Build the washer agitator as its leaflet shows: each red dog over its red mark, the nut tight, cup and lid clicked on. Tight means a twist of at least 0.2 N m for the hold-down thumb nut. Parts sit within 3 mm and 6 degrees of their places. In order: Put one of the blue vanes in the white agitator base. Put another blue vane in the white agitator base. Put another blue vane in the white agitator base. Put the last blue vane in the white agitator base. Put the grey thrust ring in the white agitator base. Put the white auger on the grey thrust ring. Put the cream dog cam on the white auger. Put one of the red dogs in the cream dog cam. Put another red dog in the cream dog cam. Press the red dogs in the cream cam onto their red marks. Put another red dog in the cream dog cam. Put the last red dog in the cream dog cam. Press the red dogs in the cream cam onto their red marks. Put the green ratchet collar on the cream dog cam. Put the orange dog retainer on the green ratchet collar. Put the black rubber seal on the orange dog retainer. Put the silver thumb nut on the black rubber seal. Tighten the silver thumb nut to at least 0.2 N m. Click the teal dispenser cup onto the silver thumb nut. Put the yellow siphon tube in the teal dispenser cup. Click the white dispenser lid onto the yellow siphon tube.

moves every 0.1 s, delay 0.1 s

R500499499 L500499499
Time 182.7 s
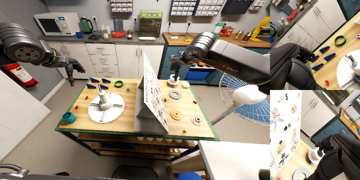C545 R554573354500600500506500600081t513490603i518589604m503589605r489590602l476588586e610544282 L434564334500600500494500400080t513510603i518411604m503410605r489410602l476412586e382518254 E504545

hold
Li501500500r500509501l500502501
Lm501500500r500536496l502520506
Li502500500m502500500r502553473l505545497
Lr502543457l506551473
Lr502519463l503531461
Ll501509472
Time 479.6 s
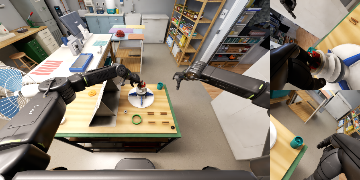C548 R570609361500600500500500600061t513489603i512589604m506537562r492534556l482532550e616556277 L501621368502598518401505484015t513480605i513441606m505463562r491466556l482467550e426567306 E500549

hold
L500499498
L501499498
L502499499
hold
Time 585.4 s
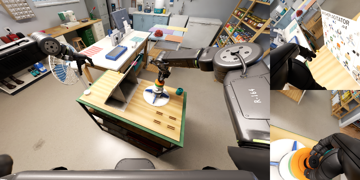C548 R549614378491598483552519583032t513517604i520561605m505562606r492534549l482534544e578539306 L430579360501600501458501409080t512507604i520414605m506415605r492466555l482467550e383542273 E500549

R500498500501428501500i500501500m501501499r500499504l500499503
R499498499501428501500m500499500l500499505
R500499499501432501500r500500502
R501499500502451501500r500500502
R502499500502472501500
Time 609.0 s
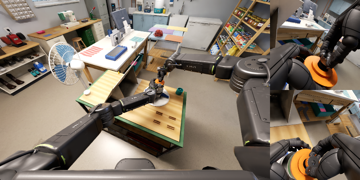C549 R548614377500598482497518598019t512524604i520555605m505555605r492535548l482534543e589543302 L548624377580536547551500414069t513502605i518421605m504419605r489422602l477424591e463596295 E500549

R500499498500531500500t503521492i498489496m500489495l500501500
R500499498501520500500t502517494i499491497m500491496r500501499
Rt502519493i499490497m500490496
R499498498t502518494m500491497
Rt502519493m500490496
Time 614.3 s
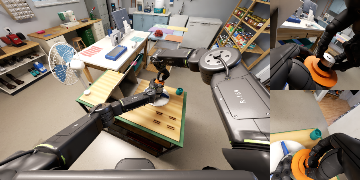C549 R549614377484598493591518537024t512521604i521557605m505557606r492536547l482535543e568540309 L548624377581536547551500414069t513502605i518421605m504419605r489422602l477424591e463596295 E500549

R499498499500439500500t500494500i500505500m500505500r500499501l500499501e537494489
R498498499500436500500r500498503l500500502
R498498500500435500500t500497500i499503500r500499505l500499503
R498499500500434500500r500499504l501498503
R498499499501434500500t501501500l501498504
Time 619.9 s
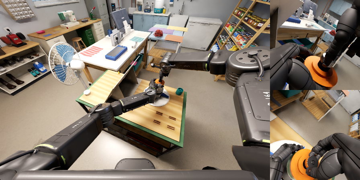C549 R549614377493599484539517590018t511523604i521554605m505555605r491536547l482535542e583539304 L548624377580536547551500414069t513502605i518421605m504419605r489422602l477424591e463596295 E500549

hold
R500499497500507500500
R500499497500518500500
R500499497500522500500
R499499498499517500500
Rt510522491i497488496
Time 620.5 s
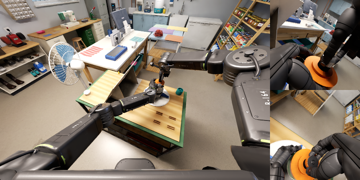C549 R549614377490598486556517581018t512524604i521554605m504555605r491536547l482535542e580539305 L548624377580536547551500414069t513502605i518421605m504419605r489422602l477424591e463596295 E500549

hold
hold
hold
R500499497500510500500t509524491i497487496m500488495
R500499497500518500500
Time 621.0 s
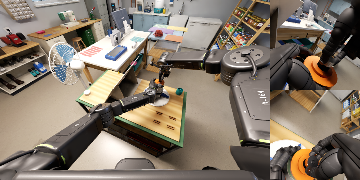C549 R549614377490598486559518579018t513524604i520555605m504555605r491536547l482535542e579539305 L548624377580536547551500414069t513502605i518421605m504419605r489422602l477424591e463596295 E500549

R500499497500518500500
hold
hold
Rt509523492m500489496
hold
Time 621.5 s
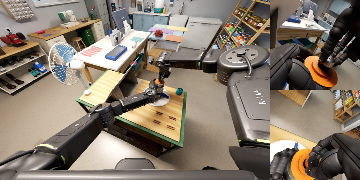C549 R549614377487598488570518570019t512523604i520555605m505555605r491536547l482535542e577539306 L548624377580536547551500414069t513502605i518421605m504419605r489422602l477424591e463596295 E500549

hold
R499499497500511500500t509521492i497488496
R500499497500519500500
R500499497500518500500t509520493m500490496
hold
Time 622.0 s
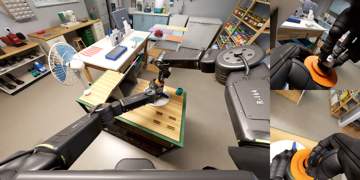C549 R549614377486598490579517559019t512523604i519555605m505553605r491536547l482535542e575539307 L548624377580536547551500414069t513502605i518421605m504419605r489422602l477424591e463596295 E500549

hold
hold
hold
Rt507516495i499491497m500494498
R498499499499498500500t502506499i500497499m500498499
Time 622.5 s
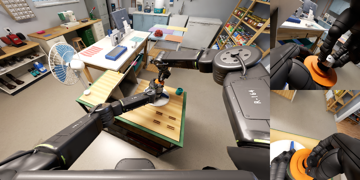C548 R549614377485598490581517556019t512523604i519555605m505553605r491536547l482535542e574540307 L548624377580536547551500414069t513502605i518421605m504419605r489422602l477424591e463596295 E500549

R497499500499482499500t500499500i500501500m500501500
R497499501499464499500t500499500m500501500
R497499501500450500500t501498500i499502500m500501500
R497499500500444500500t501498500i500502500m500502500e526501490
R497499499501441500500t500494500i500505500m500506500r500499501l500499501
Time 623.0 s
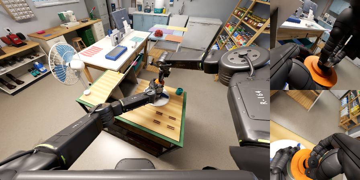C548 R548614378494598483540518590026t513520604i519559605m505557605r491536547l482535542e581539305 L548624377580536547551500414069t513502605i518421605m504419605r489422602l477424591e463596295 E500549

R497498499501440500500t500496500i501503500m500506500l501498502
R498498499501440501500r500498505l500499503
R499499499501443501500m501501500r500499504l501498504
R500499499501459501500l500499505
Rr500500502
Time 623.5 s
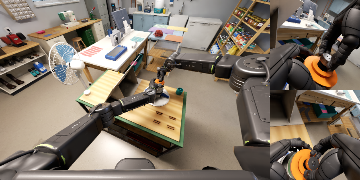C548 R548614378506598483472518594033t512516604i520561605m505562605r492534551l482533547e589544301 L548624377580536547551500414069t513502605i518421605m504419605r489422602l477424591e463596295 E500549

hold
Rt500501500r500500502l501500501
R498499498500499500500
Rr500500502
R499499499
hold
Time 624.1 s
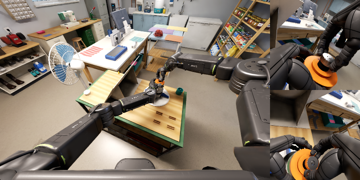C548 R548614378507598484464517592032t512517604i520561605m506562605r492534555l482533550e590545301 L548624377580536547551500414069t513502605i518421605m504419605r489422602l477424591e463596295 E500549

Rr500500501
hold
Rt500505500i500494500m500494500
Rt500511500i500489500m500488500
Rt500506499i500498499m499497499
Rt502517495i499495498m499495497r500500498l500501499
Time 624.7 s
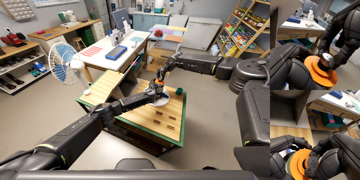C548 R548614378507598484464517592022t512521605i520555606m506555606r492534555l482533550e590545301 L548624377580536547551500414069t513502605i518421605m504419605r489422602l477424591e463596295 E500549

Rt504530487i498488495m499489493l500500498
Rt505537481i498483493m499485492r500500497
Rt504535482l501500498
Rt505536481i497481493m500484493r500500498l501500498
Rt505536481r500500498
Rm501485494r500500498l500500498
Rr500500498
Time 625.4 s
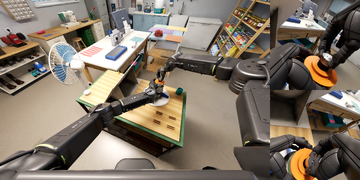C548 R548614378507598484464517592018t512524604i519554605m505554604r492534550l483533545e590545301 L548624377580536547551500414069t513502605i518421605m504419605r489422602l477424591e463596296 E500549

hold
R498498499500502500500t505537480r500501498l500501498
R499499499500510500500
R499499499500519500500
R499499499500526499500
R500499499500528499500r500501499l500501499e489488504
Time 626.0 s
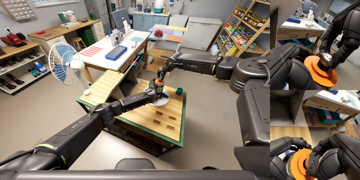C548 R548614378503598483483517597018t508524604i519554604m506555604r492535548l482534543e589543302 L548624377580536547551500414069t513502605i518421605m504419605r489422602l477424591e463596296 E500549

R500499500500521499500
Ri499483494
R500498499t512536482r499501499
R500498499500502500500
Rt513534483i496487495
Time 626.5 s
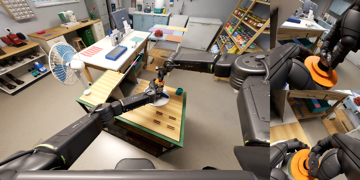C548 R548614378501599483497517598017t507524604i522552604m507555604r491536547l482535542e588541302 L548624377580536547551500414069t513502605i518421605m504419605r489422602l477424591e463596295 E500549

Rt513533484m497485494
Rt513532485i496488495
R500499499500503500500t513531486m498486495
R500499499500507500500t514530486m499487495
R499499499500509500500m500489496
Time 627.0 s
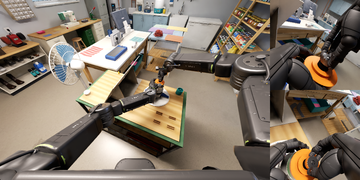C548 R548614378500599483501517599017t509524604i521554605m504553604r491536547l482535542e587541302 L548624377580536547551500414069t513502605i518421605m504419605r489422602l477424591e463596295 E500549

Rt512530487m500490496
hold
hold
hold
hold
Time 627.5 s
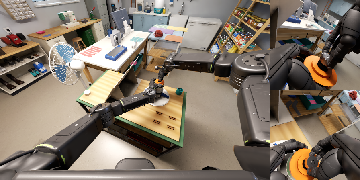C548 R549614378499599483505517598017t509524604i521554605m504553604r491536547l482535542e587540303 L547624377580536547551500414069t513502605i518421605m504419605r489422602l477424591e463596295 E500549

R498499499500507499500t513529487m500491496
R498499499500511500500
R498499499500511500500
hold
hold
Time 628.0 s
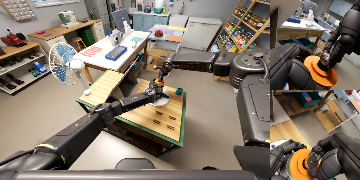C548 R549614378497599484515517597017t509524604i521554605m504553604r491536547l482535542e586540303 L547624377580536547551500414069t513502605i518421605m504419605r489422602l477424591e463596296 E500549

Rt515529487
hold
hold
R498499499499508500500
R498499499499515500500
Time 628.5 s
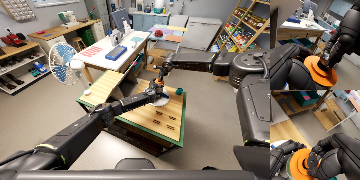C548 R549614378497599483517517597017t509524604i521554605m504553604r491536547l482535542e585540303 L547624377580536547551500414069t513502605i518421605m504419605r489422602l477424591e463596295 E500549

R498499499500514499500
R498499499500509499500t516530486i496485494m501492497
hold
Rt509529487i497486495
R500499498t497520491m500488495
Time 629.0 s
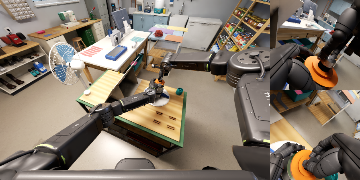C549 R549614378496599484529517594000t526545596i518549603m505551604r491536547l482535542e584539303 L548624377581536547551500414070t512503604i518421605m504419605r489422602l477424591e464596295 E500549

Rt491506499i500490497m500489496 L499498498t500499500i500497500r500496500l500494498
Ri500490497m499490496 Li500497500
R498497495500504500500
R498498496500512500500t491502500m499491496 Lt501498501
R499498496500514500500t491481508i501502501m501502502r500498506l501498506
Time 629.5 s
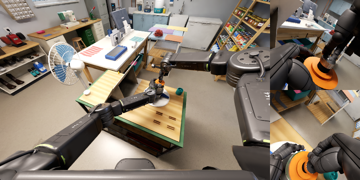C549 R549614378495599484534517593000t525547596i518548604m504548604r491536547l482535542e583539303 L548624377581536547551500414073t511505604i518419605m504419605r489418602l476418589e463596295 E500549

R499498496500511500500m502503502 Lt502497501
Ri501502501m502502502
Rt490481507m501501501 Lt502495501
Rt488478507i501500500r500500502l500500502
Rt486475507m499499499 Lt503494501
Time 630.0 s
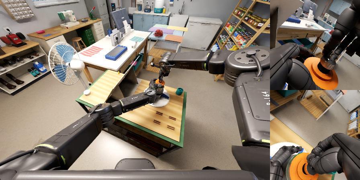C549 R549614378493599485543517589000t523542600i520551605m506551606r491534553l482533549e582539304 L548624377581536547550500414074t511506604i518419605m504419605r489418602l476418589e463596295 E500549

Rt484474506r500500502 Lt503493502
Rt482473505 Lt503491502
Rt480473504 Lt503490502
R500501495t478472503 Lt504487503
Rt478471502 Lt504486503
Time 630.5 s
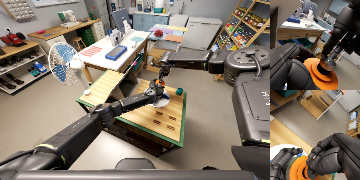C549 R548613379493599485543517589001t518537603i520550605m505550605r491534555l482533550e582539304 L548624376581536547550500414077t512508603i518419605m504419605r489418602l476418589e463596295 E500549

Rt477469501 Lt504485503
Rt477468500 Lt504483503
Rt477467499 Lt504482503
Rt476466499 Lt504481503
Lt504480503
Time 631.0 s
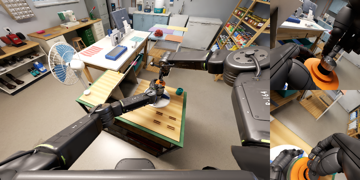C549 R548613379493599485543516589003t515535603i520550605m505550605r491534555l482533550e581539304 L548624376581536547550500414077t512508603i518419605m504419605r489418602l476418589e463596294 E500549

Rt477466499 Lt504479503
Lt504478503
Lt504477503
R501497492 Lt504476503
R501491492t477466498 Lt504475503
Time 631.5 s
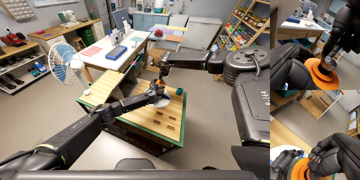C549 R548613379493599485543517589003t514534603i520550605m505550605r491534555l482533550e581539304 L549624376581536547550500414077t512508603i518419605m504419605r489418602l476418589e463596294 E500549

R501485493t477466498 Lt504474503
R502484494 Lt504473503
R499487498t506508501
Rt517522503 Lt504487500
Rt517523502 Lt504489500i500503501m500503500
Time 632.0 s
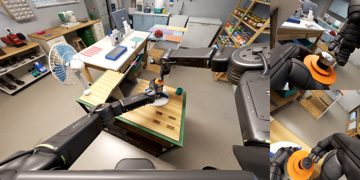C548 R548608378493599485542517589024t502514605i520551605m505551605r491534555l482533550e582536304 L548624377581536547550500414066t513495606i518416605m504416605r489418602l476418589e463596296 E500549

Rt510514500 Lt504490500i500504501
Rt505507499 Lt504491500m500504500
Rt502503500 Lt504493500
R498499499501499500500t501496500i500505500m500505500 Lt504494500i499504501
R498499498504495499500t500489500i500511500m500511500 Lt503494500
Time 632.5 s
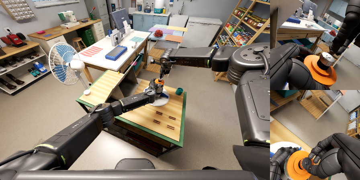C548 R548608378493599485542517589012t512527605i520551605m505551605r491534555l482533550e583536304 L548624377580536547551500414066t513497605i518418605m504418605r489418602l476418589e463596295 E500549

R498500498507491497500t500489500i500511500m500511500 Lt503495500m499503501
R498501498509489496500e510506497 Lt503496500i500503500
R497502498508490497500 Lt503496500i500503500
R498503498506493498500 Lt503497500m500503500
R499506498503496499500 Lt503498500
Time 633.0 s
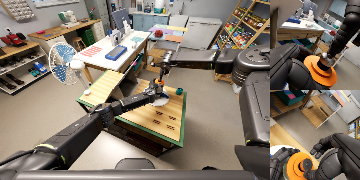C548 R548609378498600494531507595033t512516605i520562605m505562605r491534555l482533550e586537302 L548624377580536547551500414067t513499605i518419605m503419606r489418602l476418589e463596295 E500549

R499508499
R499510498 Lt502498500
R499511499 Lt502499500m500501499
R498510498 Li500501500
Lt502499501
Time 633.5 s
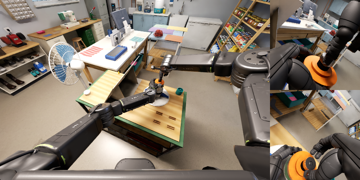C548 R548613378498600494530506595034t512516605i520562605m505562605r491534555l482533550e586539302 L548624377580536547551500414068t514500604i518420605m503420605r489418602l476418589e463596295 E500549

Lt501500501
hold
Lt501500500i500500501m500500501
Lm500499501
Rt500503500i500499500m500498500 Lt500500499
